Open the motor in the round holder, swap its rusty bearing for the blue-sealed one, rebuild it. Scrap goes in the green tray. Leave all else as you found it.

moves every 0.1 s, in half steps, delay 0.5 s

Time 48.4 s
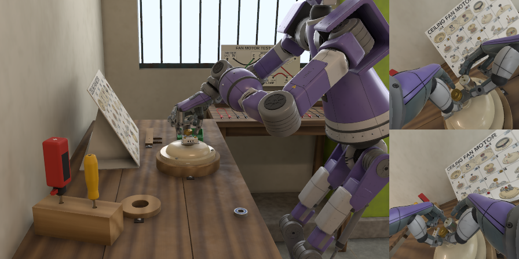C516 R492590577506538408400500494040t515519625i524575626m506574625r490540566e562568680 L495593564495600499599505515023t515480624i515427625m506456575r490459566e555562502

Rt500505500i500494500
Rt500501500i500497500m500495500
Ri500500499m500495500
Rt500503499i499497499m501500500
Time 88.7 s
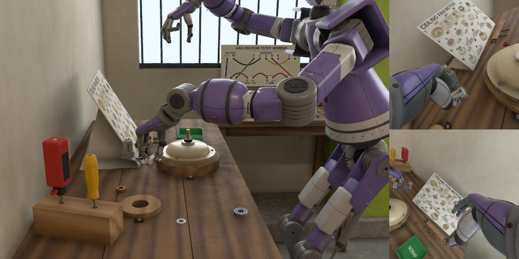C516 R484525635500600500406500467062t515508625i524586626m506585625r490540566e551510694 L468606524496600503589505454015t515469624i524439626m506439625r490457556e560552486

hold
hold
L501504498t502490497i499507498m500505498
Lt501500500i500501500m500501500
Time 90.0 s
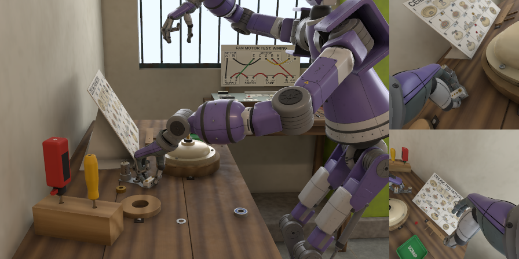C516 R484525635500600500406500467062t515508625i524586626m506585625r490540566e551510694 L468619524495600502590505457023t514473624i524435626m506435625r490457556e560557490

L500450500i500503500r500499503e501474483
L498426499r500500502
L500422500
L502444501
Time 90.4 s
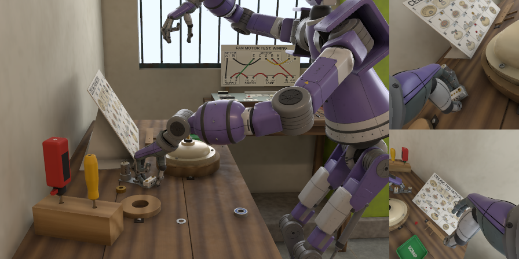C516 R484525635500600500406500467062t515508625i524586626m506585625r490540566e551510694 L468619524496600502590505457034t515478624i523428625m506430625r490460564e560557490

L500470500
hold
hold
hold
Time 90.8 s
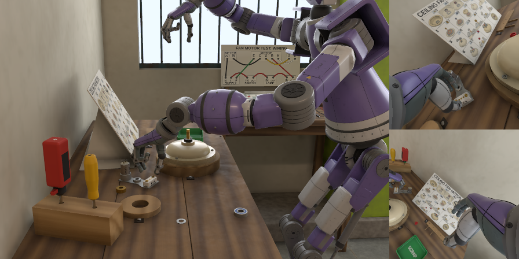C516 R484525635500600500406500467062t515508625i524586626m506585625r490540566e551510694 L468605524495600502590505457032t515477624i523430625m506430625r490460566e560551486

Lt500504501i500495501m500504498
Lt500514502i498483502m499517486
Lt500526501i496472501m499524470
Lt500530498i493472498m500522456
Lt500523497i494481496m501511467
Lm501503482
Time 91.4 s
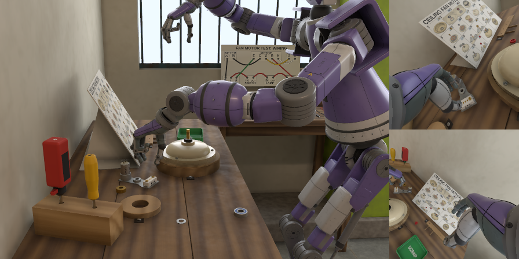C516 R484525635500600500406500467062t515508625i524586626m506585625r490540566e552510694 L468603524495600502590505457032t515477624i523430625m506430625r490460566e560550485

Li498497499m501501494
Lm500499496
L502498504t500498501i499503501
L511492516500494500500t500492501i500510501m500499498
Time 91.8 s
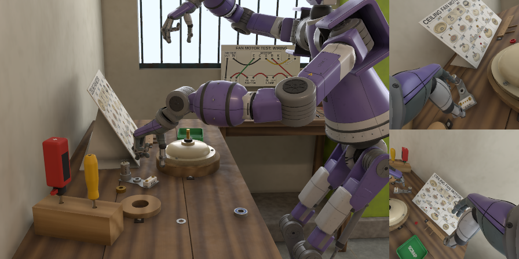C516 R484525635500600500406500467062t515508625i524586626m506585625r490540566e552510694 L468603524495600502590505457066t515508624i517397625m505457582r490460566e560550485

L522486530500488500500t500489501i500511501
L529482540500484500500t500486501i500512498
L533480546500482500500i500512490
L533478548500482500500i500513483
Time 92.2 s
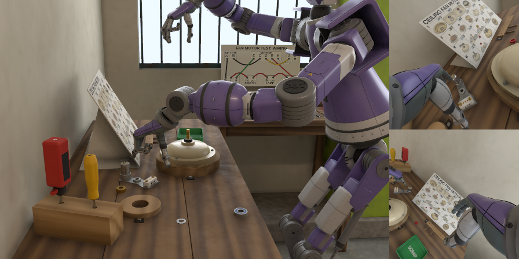C516 R484525635500600500406500467062t515508625i524586626m506585625r490540566e551510694 L468603524495600502590505457072t515512623i515395624m506457576r490460566e560550485

L535478550501480498500t500499497i501511485
L535478552500480497500t500496493i500504492
L537478554500480497500t501490486i501504498
L538478555498480499500t501489483e486506515
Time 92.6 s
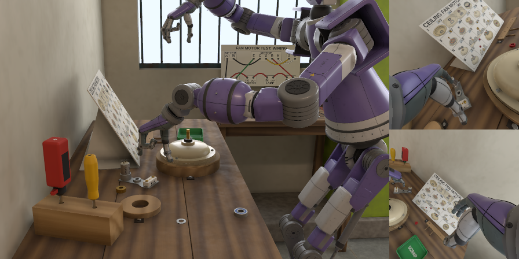C516 R484525635500600500406500467062t515508625i524586626m506585625r490540566e552510694 L472600530495600502593505465051t515499626i515410624m506456574r490460566e562551484

L538476555500480500500t501490487
L538476552500480500500t499500500i500503499
L537478551500480497500t499501500i500501500
L533480548500480497500t500498499
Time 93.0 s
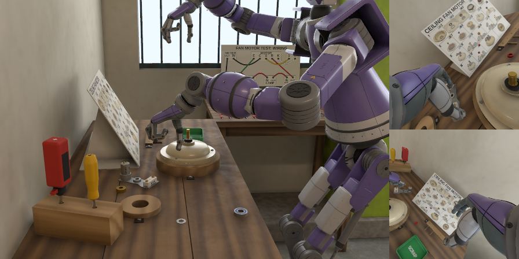C516 R484525635500600500406500467062t515508625i524586626m506585625r490540566e551510694 L481594542496600501598504480037t516491619i516423608m506456574r490460566e562553485

L529480545498484499500i500501499m500500499r500500499
L526484538498486499500t500500498i500499500m500500499r500499500
L523486533501488498500t500499499i500500499m500501500r500499500
L514492521500492500500i500499500m500500501r500500501
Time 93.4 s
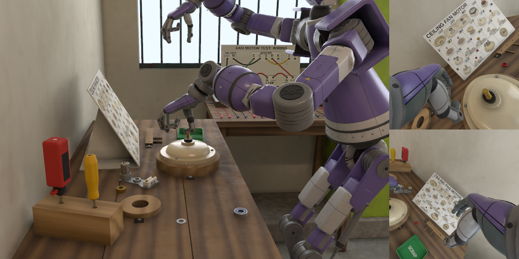C516 R484525635500600500406500467062t515508625i524586626m506585625r490540566e551510694 L489590553496600500600504495029t516485610i516426608m506456574r490460566e558555490

hold
L502500501
hold
hold
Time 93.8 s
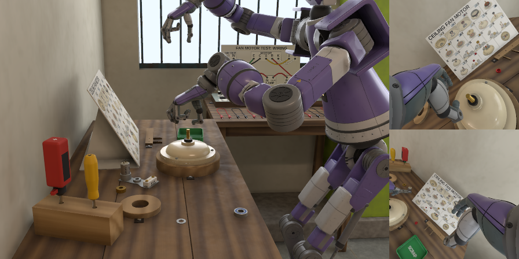C516 R484525635500600500406500467062t515508625i524586626m506585625r490540566e551510694 L494586561496600500600504506027t516482607i516426607m506457574r490459566e554557497

hold
L498524506
L497550510
L497566510e512522507
L498562506e513518503
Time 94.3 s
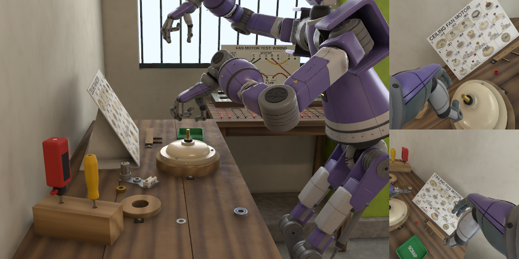C516 R484525635500600500406500467062t515508625i524586626m506585625r490540566e551510694 L495585562496600499600504507025t516481606i516426607m506456575r490460567e554557498

L499550502
L500534500
L500522500
L502518501
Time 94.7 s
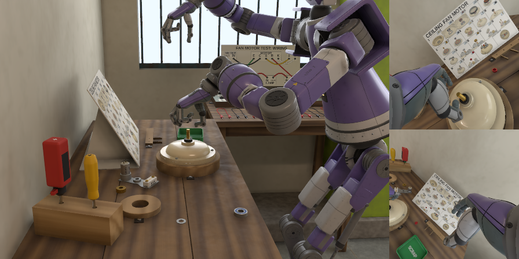C516 R484525635500600500406500467062t515508625i524586626m506585625r490540566e551510694 L494595564496600499600504507025t516481606i517426607m506456575r490460567e555560499

L500512500
hold
L500500500
Lt501500500
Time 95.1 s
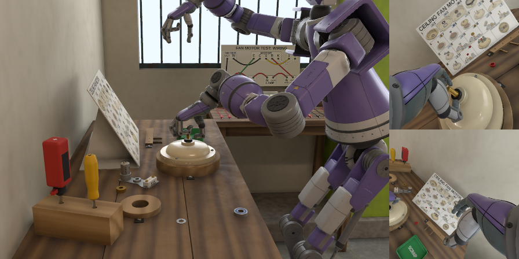C516 R484525635500600500406500467062t515508625i524586626m506585625r490540566e551510694 L494602564496600499600504507025t516481606i517426607m506456575r490460567e557563500

Lt501500500
Lt500499500
Lt500498500i500502500
Lt500496500i500505500
Lt500496500
Li500504500
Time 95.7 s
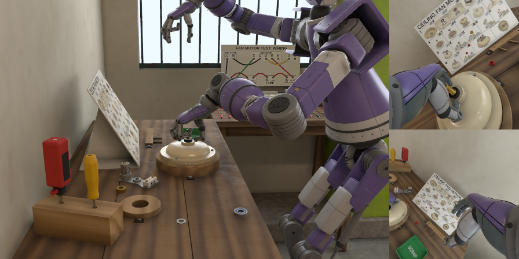C516 R484525635500600500406500467062t515508625i524586626m506585625r490540566e551510694 L494603564496600499600504507025t517481606i517426607m506456575r490460567e558564500

Li500504500
Lt500497500i500504500
Li501504500
Lt501497500i501504500
Li501505500
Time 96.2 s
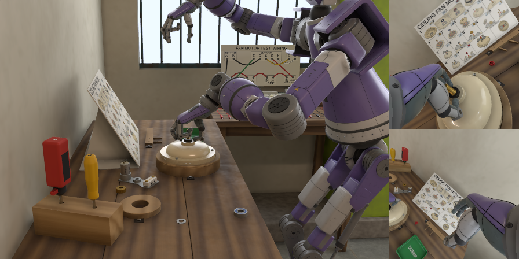C516 R484525635500600500406500467062t515508625i524586626m506585625r490540566e551510694 L494603564496600499600504507018t517477606i517431607m506456575r490460567e558564500

Li500502499m500500499r500500499
Lt500496498i500504498m500500497r500500497
Lt500493497i501506496
Li501506497m500500497r500500497
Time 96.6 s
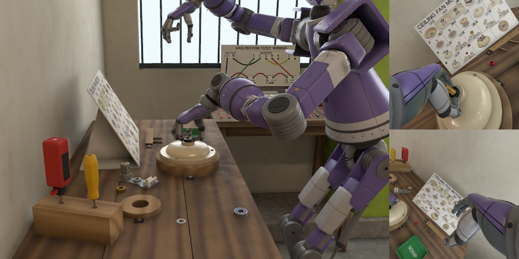C516 R484525635500600500406500467062t515508625i524586626m506585625r490540566e551510694 L494603564496600499600504507014t517475606i518434608m506456575r490460567e558564500

Lt500493498i501508497m500500497r500500497
L500498500m500500497r500500497
L500496500m500500497r500500497
L497494500m500500497r500500497
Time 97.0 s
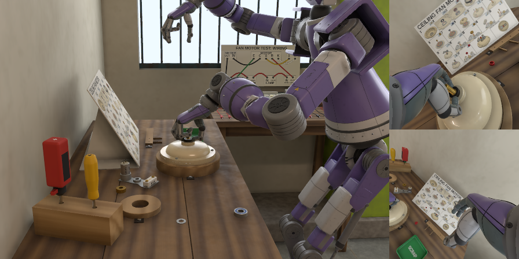C516 R484525635500600500406500467062t515508625i524586626m506585625r490540566e551510694 L494603564496600499600504507012t517473606i518435607m506456572r490460564e558564500

L499492502
L500488500t501493497m500500497r500499497
L500482500
L500478500m500500497
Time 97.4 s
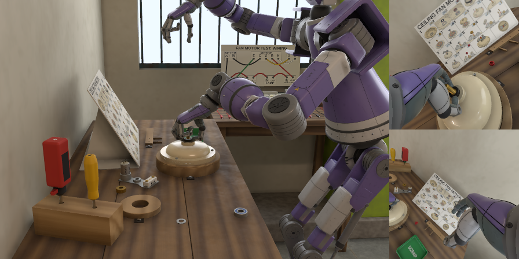C516 R484525635500600500406500467062t515508625i524586626m506585625r490540566e551510694 L494603564496600499600504507012t517473607i518435607m506456569r490460560e558564500

L502474501r500499499
L500468500
L498466499t500493497m500499498r500499499
L500468500
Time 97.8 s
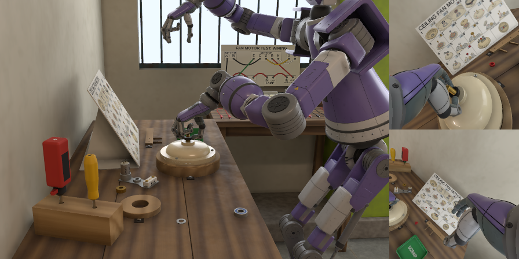C516 R484525635500600500406500467062t515508625i524586626m506585625r490540566e551510694 L494600564496600499600504508012t517473607i518435608m506456565r490459557e557563499

L502478501
hold
hold
hold
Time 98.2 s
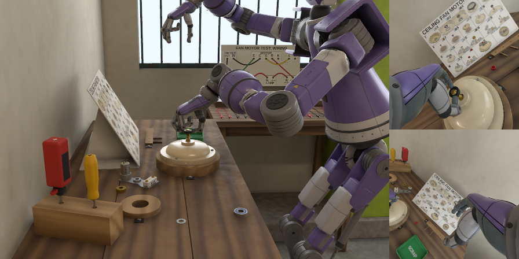C516 R484525635500600500406500467062t515508625i524586626m506585625r490540566e551510694 L494594564496600499600504507012t517473607i518435608m506456564r490458556e555561499

L507470488e495482486
L517438475e495468474
L530422458
L543428445
L553452428
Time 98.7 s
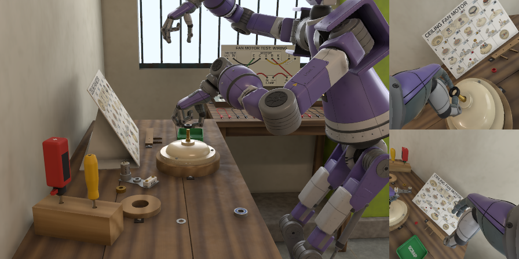C516 R484525635500600500406500467062t515508625i524586626m506585625r490540566e551510694 L494592564496600499600504507013t517473607i517435608m506455562r490458556e555560500

L561484418
L559522420500500497500
L551554431
L535582451e578500454
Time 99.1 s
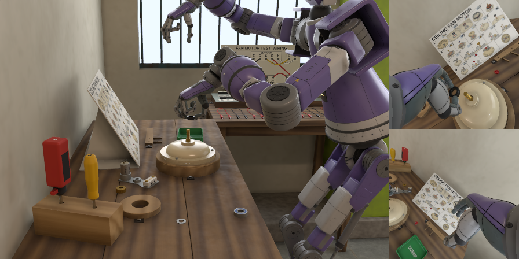C516 R484525635500600500406500467062t515508625i524586626m506585625r490540566e551510694 L500578556496600500600504507013t517473607i517435608m506455562r490458556e556553492

L520600470e561510474
L512608481e549520489
L513612483e544524496
L512608484e536524500
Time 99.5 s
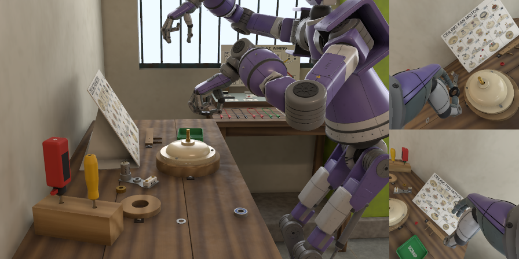C516 R484525635500600500406500467062t515508625i524586626m506585625r490540566e551510694 L512580540496600500600504507013t517473607i518435608m506455562r490458556e572551477

L511606486
L507588490
L504564498
L501546498
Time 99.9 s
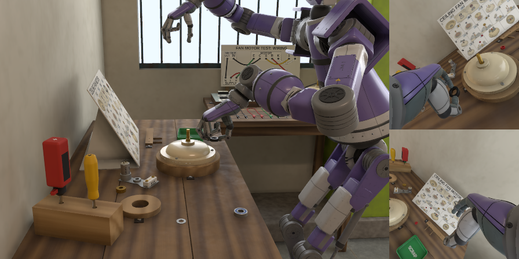C516 R484525635500600500406500467062t515508625i524586626m506585625r490540566e552510694 L515599536497600499600503507013t517473607i518435608m506455562r490458556e583554473

L500530500
L500516500
hold
hold
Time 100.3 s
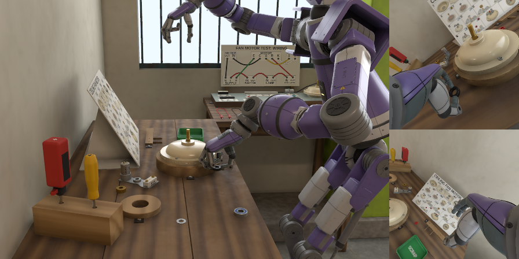C516 R484525635500600500406500467062t515508625i524586626m506585625r490540566e552510694 L517620533497600500600503507013t517473607i517435608m506455562r490458556e588559475

Lt500495498i501506498
Lt500498499i500502499
Lt500501500i500499500
Lt500502500i500499500
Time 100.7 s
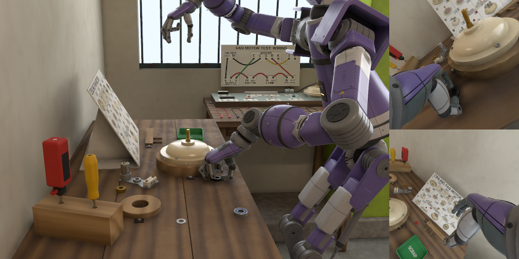C516 R484525635500600500406500467062t515508625i524586626m506585625r490540566e552510694 L517625533497600499600503507013t517472607i517435608m506455562r490458556e589561476

Lt500503500i500499500
Lt500503500i500498500
Lt499506500i499494499m500500502r500501502
Lt499507500i499493500m500501506r500501505
Lt499507500i499495500m500502507r500502506
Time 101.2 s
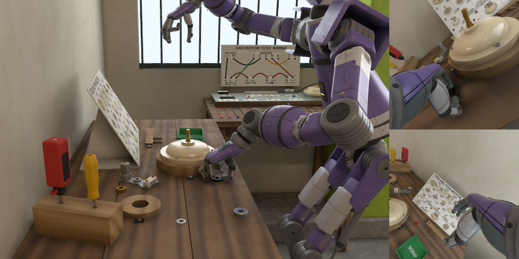C516 R484525635500600500406500467062t515508625i524586626m506585625r490540566e552510694 L517624533497600499600503507014t517473607i517433608m506455562r490458556e589561476

Lm500501508r500502506
L500494500t501503500m500500506r500501505
L500468500r500500504
L499440502t500498500m500500502
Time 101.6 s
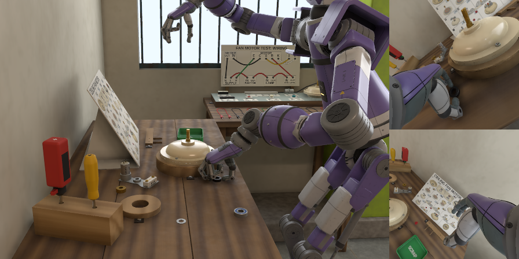C516 R484525635500600500406500467062t515508625i524586626m506585625r490540566e552510694 L517625533497600499600503507024t516480606i517427608m506456566r490459559e589561476

L499430502t500497500m500500501
L500438500m500500501e488472486
L498460499t500498500
hold
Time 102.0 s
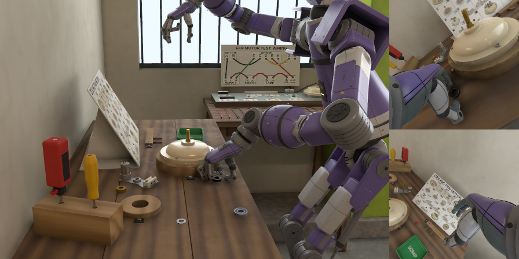C516 R484525635500600500406500467062t515508625i524586626m506585625r490540566e552510694 L517620533497600500600503508027t517483607i516426608m506457573r490460565e589560475

L500498500
hold
hold
B502501506
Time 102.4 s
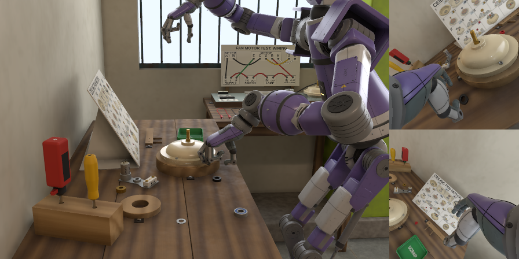C516 R484525635500600500406500467062t515508625i524586626m506585625r490540566e551510694 L517610533496600499600504507024t517480607i516426608m506457574r490460566e587555473

B505502516
B508504527
B511506539
B515508549
B517510558
B520511565
